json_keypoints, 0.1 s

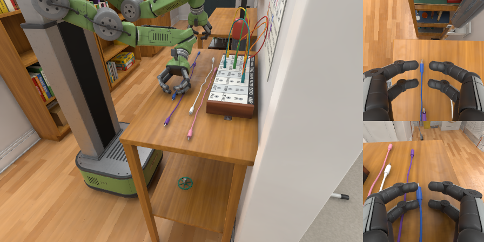R 441 -150 781, 0 -84 -54, -100 1 0, 16, tips 18 -16 130, 18 16 131, -18 16 130, -18 -16 130. L 450 306 852, 0 42 -91, 100 0 0, 16, tips 18 16 131, 18 -16 131, -18 -16 130, -18 16 130. Base. Camera 687 -801 1183, -25 75 -61, 96 28 -4
{"right": {"points": [441.3, -48.7, 845.1, 458.9, -150.1, 780.8, 423.0, -149.9, 780.7], "thumb": [18.1, -15.9, 130.3], "index": [18.4, 15.9, 130.8], "middle": [-18.4, 15.6, 130.4], "ring": [-18.4, -16.5, 130.3]}, "left": {"points": [450.3, 254.8, 960.5, 468.5, 305.6, 851.8, 432.2, 305.5, 851.7], "thumb": [18.2, 16.0, 130.8], "index": [18.4, -16.2, 131.0], "middle": [-18.4, -16.2, 130.2], "ring": [-18.4, 15.8, 130.3]}, "base": [0.0, 0.0, 0.000]}

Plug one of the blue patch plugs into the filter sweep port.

{"right": {"points": [438.9, -48.5, 841.8, 456.3, -149.9, 777.6, 420.5, -149.7, 777.6], "thumb": [17.9, -16.3, 130.9], "index": [18.4, 15.4, 130.6], "middle": [-18.4, 15.5, 130.5], "ring": [-18.4, -16.2, 130.2]}, "left": {"points": [450.3, 254.9, 960.5, 468.4, 305.6, 851.8, 432.3, 305.5, 851.7], "index": [18.4, -15.8, 130.9], "middle": [-18.4, -16.3, 130.3], "ring": [-18.4, 16.2, 130.1]}, "base": [0.1, -0.1, 0.000]}
